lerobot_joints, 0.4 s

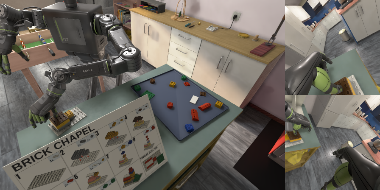R joints 109 47 -87 137 -105 92 -91, 379 -131 227, 0 0 -100, 100 0 0, 96, tips 15 -12 123, 21 106 124, 4 106 125, -13 107 122, -28 104 102. L joints 80 41 -92 106 43 -50 55, 550 79 78, 17 -9 -98, -88 43 -19, 49, tips 15 -3 125, 15 -91 126, 7 -43 74, -10 -40 66, -21 -39 60. Torso joints 420. Base. Camera 859 588 626, -71 -16 -69, -22 98 1
{"right_j1.pos": 108.9, "right_j2.pos": 47.2, "right_j3.pos": -86.5, "right_j4.pos": 137.0, "right_j5.pos": -105.5, "right_j6.pos": 92.2, "right_j7.pos": -90.8, "right_grip.pos": 100, "right_thumb_x.pos": 14.9, "right_thumb_y.pos": -12.0, "right_thumb_z.pos": 123.1, "right_index_x.pos": 21.1, "right_index_y.pos": 105.6, "right_index_z.pos": 124.2, "right_middle_x.pos": 3.9, "right_middle_y.pos": 106.3, "right_middle_z.pos": 125.3, "right_ring_x.pos": -12.5, "right_ring_y.pos": 106.7, "right_ring_z.pos": 121.6, "right_little_x.pos": -28.1, "right_little_y.pos": 104.4, "right_little_z.pos": 102.2, "left_j1.pos": 80.1, "left_j2.pos": 40.9, "left_j3.pos": -91.8, "left_j4.pos": 105.6, "left_j5.pos": 42.7, "left_j6.pos": -49.6, "left_j7.pos": 55.1, "left_grip.pos": 51, "left_thumb_x.pos": 15.5, "left_thumb_y.pos": -3.0, "left_thumb_z.pos": 124.9, "left_index_x.pos": 14.7, "left_index_y.pos": -90.6, "left_index_z.pos": 125.5, "left_middle_x.pos": 6.6, "left_middle_y.pos": -43.2, "left_middle_z.pos": 74.0, "left_ring_x.pos": -9.6, "left_ring_y.pos": -40.5, "left_ring_z.pos": 65.9, "left_little_x.pos": -21.4, "left_little_y.pos": -39.3, "left_little_z.pos": 59.8, "t1.pos": 419.9, "forward.pos": 0.0, "left.pos": 0.0, "turn_left.pos": 0.0}

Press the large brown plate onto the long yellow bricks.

{"right_j1.pos": 108.7, "right_j2.pos": 47.1, "right_j3.pos": -86.7, "right_j4.pos": 136.4, "right_j5.pos": -105.7, "right_j6.pos": 92.0, "right_j7.pos": -91.3, "right_grip.pos": 100, "right_thumb_x.pos": 14.9, "right_thumb_y.pos": -12.0, "right_thumb_z.pos": 123.1, "right_index_x.pos": 21.1, "right_index_y.pos": 105.6, "right_index_z.pos": 124.3, "right_middle_x.pos": 3.9, "right_middle_y.pos": 106.3, "right_middle_z.pos": 125.3, "right_ring_x.pos": -12.6, "right_ring_y.pos": 106.7, "right_ring_z.pos": 121.6, "right_little_x.pos": -28.2, "right_little_y.pos": 104.3, "right_little_z.pos": 102.2, "left_j1.pos": 77.3, "left_j2.pos": 40.3, "left_j3.pos": -92.2, "left_j4.pos": 103.7, "left_j5.pos": 39.7, "left_j6.pos": -47.7, "left_j7.pos": 55.7, "left_grip.pos": 51, "left_thumb_x.pos": 14.5, "left_thumb_y.pos": -3.0, "left_thumb_z.pos": 123.9, "left_index_x.pos": 14.7, "left_index_y.pos": -90.6, "left_index_z.pos": 125.5, "left_middle_x.pos": 6.6, "left_middle_y.pos": -43.3, "left_middle_z.pos": 74.1, "left_ring_x.pos": -9.7, "left_ring_y.pos": -39.9, "left_ring_z.pos": 65.0, "left_little_x.pos": -20.8, "left_little_y.pos": -38.9, "left_little_z.pos": 59.1, "t1.pos": 419.7, "forward.pos": 0.0, "left.pos": 0.0, "turn_left.pos": 0.0}
